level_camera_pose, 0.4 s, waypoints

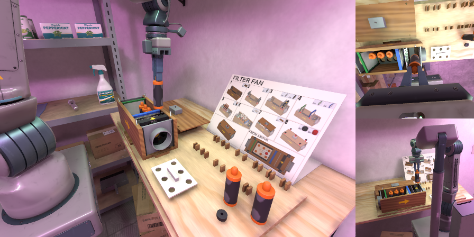R -74 109 578, -6 100 -4, 49 -1 -87, 15. Base. Camera 416, -2 42 91, 100 4 0
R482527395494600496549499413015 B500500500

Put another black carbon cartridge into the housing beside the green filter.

R457527423490599494549500413000
